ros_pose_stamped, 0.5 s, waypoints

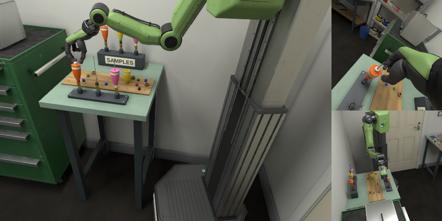R 591 -239 147, 5 2 -100, 96 -29 4, 16, tips 16 32 124, 24 62 125, 6 63 125, -10 40 65. Base. Camera 360 676 548, -14 -80 -59, -99 13 7
pose: {position: {x: 0.5915, y: -0.2394, z: 0.1473}, orientation: {x: 0.802, y: 0.596, z: 0.026, w: 0.006}}
gripper: {position: 0.0162}
thumb: {thumb_x: 0.0162, thumb_y: 0.0316, thumb_z: 0.1240}
index: {index_x: 0.0235, index_y: 0.0624, index_z: 0.1249}
middle: {middle_x: 0.0059, middle_y: 0.0633, middle_z: 0.1254}
ring: {ring_x: -0.0099, ring_y: 0.0405, ring_z: 0.0652}
base: {forward: 0.0000, left: 0.0000, turn_left: 0.000}

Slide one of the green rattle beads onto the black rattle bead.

pose: {position: {x: 0.5775, y: -0.3754, z: 0.0547}, orientation: {x: 0.889, y: 0.457, z: 0.032, w: 0.007}}
gripper: {position: 0.0170}
thumb: {thumb_x: 0.0152, thumb_y: 0.0307, thumb_z: 0.1244}
index: {index_x: 0.0233, index_y: 0.0624, index_z: 0.1249}
middle: {middle_x: 0.0059, middle_y: 0.0628, middle_z: 0.1255}
ring: {ring_x: -0.0099, ring_y: 0.0406, ring_z: 0.0661}
